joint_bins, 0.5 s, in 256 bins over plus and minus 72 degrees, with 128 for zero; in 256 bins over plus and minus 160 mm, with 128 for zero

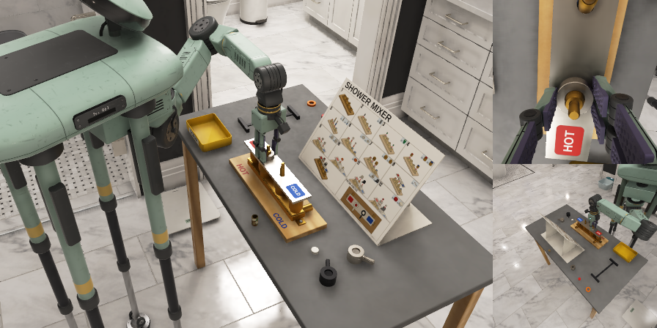R joints -26 108 69 132 63 92 -7, 451 -230 128, 0 0 -100, -97 23 0, 36. Torso joints 619. Base. Camera -396 -980 1022, 55 54 -64, 70 -71 0

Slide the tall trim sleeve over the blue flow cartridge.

128 128 128 128 128 128 128 101 128 128 128 128
